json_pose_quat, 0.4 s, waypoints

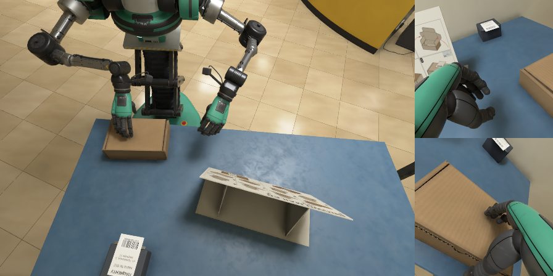R 515 -22 873, 0 -1 -100, 100 1 0, 96, tips 15 -12 123, 21 107 123, 4 111 124, -12 107 122, -28 105 102. L 561 266 932, 1 -44 -90, -98 15 -9, 22, tips 15 -28 125, 21 -65 125, 4 -65 125, -12 -66 122, -28 -67 110. Base. Camera 1045 259 1631, -52 4 -85, 0 100 4
{"right": {"position": [0.515, -0.022, 0.873], "rotation": [0.004, 0.703, 0.711, -0.001], "gripper": 0.096, "thumb": [0.015, -0.012, 0.123], "index": [0.021, 0.107, 0.123], "middle": [0.004, 0.111, 0.124], "ring": [-0.012, 0.107, 0.122], "little": [-0.028, 0.105, 0.102]}, "left": {"position": [0.561, 0.266, 0.932], "rotation": [0.138, 0.626, -0.747, 0.176], "gripper": 0.022, "thumb": [0.015, -0.028, 0.125], "index": [0.021, -0.065, 0.125], "middle": [0.004, -0.065, 0.125], "ring": [-0.012, -0.066, 0.122], "little": [-0.028, -0.067, 0.110]}, "base": [0.000, 0.000, 0.000]}

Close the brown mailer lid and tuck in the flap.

{"right": {"position": [0.513, -0.022, 0.865], "rotation": [-0.012, 0.703, 0.710, -0.016], "gripper": 0.090, "thumb": [0.015, -0.013, 0.123], "index": [0.021, 0.106, 0.124], "middle": [0.004, 0.098, 0.127], "ring": [-0.012, 0.106, 0.122], "little": [-0.028, 0.104, 0.102]}, "left": {"position": [0.562, 0.266, 0.932], "index": [0.021, -0.066, 0.125], "middle": [0.004, -0.064, 0.125], "ring": [-0.013, -0.065, 0.122]}}
